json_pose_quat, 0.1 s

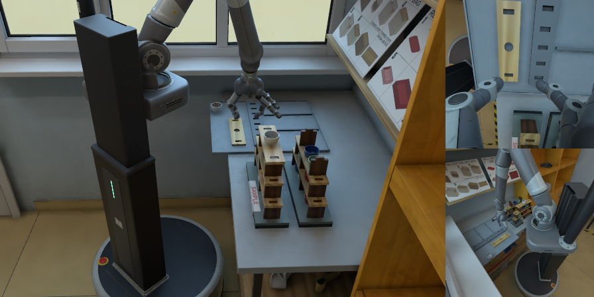R 397 -152 134, 6 6 -100, 74 -68 0, 58, tips 0 -41 176, 30 124 157, 0 39 178, -30 125 157. Base. Camera -738 -1117 1015, 59 57 -58, 70 -71 1
{"arm": {"position": [0.397, -0.152, 0.134], "rotation": [0.016, -0.915, -0.401, -0.037], "gripper": 0.058, "thumb": [0.000, -0.041, 0.176], "index": [0.030, 0.124, 0.157], "middle": [0.000, 0.039, 0.178], "ring": [-0.030, 0.125, 0.157]}, "base": [0.000, 0.000, 0.000]}

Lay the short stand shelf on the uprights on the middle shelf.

{"arm": {"position": [0.408, -0.115, 0.092], "rotation": [0.007, -0.916, -0.401, -0.017], "thumb": [0.000, -0.042, 0.176], "middle": [0.000, 0.040, 0.178], "ring": [-0.030, 0.124, 0.157]}}
